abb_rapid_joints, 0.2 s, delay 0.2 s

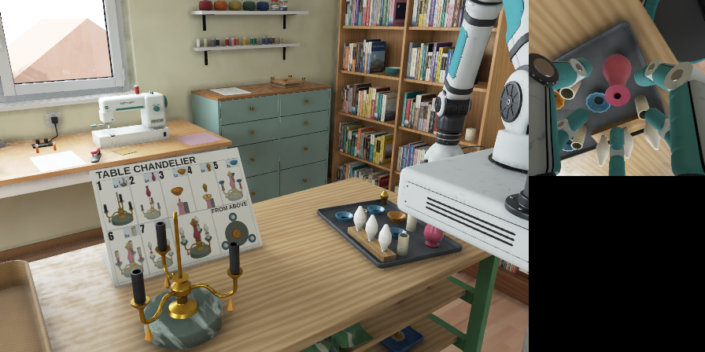R joints 32 32 125 0 23 -123, 410 -221 164, 0 0 -100, 0 100 0, 74, tips 0 -53 147, 40 -13 147, 24 34 147, -24 34 147, -40 -13 147. Torso joints 850. Base. Camera -332 748 628, 82 -46 -34, -49 -87 -1
MoveAbsJ [32.3,32.4,124.9,0.2,22.9,-122.6], vmax, fine, tool0;
g_MoveTo 74.5;
Set_thumb [0.0,-52.7,147.0];
Set_index [40.0,-12.7,147.1];
Set_middle [24.3,33.6,147.1];
Set_ring [-24.3,33.7,147.1];
Set_little [-40.1,-12.7,147.1];
Set_torso [850.2];
Set_base [0.0,0.0,0.0];

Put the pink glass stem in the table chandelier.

MoveAbsJ [32.3,32.8,125.0,-0.2,22.3,-122.2], vmax, fine, tool0;
g_MoveTo 48.8;
Set_thumb [0.0,-35.0,146.1];
Set_index [28.7,-9.6,146.2];
Set_middle [17.3,24.2,146.2];
Set_ring [-17.3,24.2,146.2];
Set_little [-28.8,-9.6,146.2];
Set_base [-0.1,-0.1,0.0];
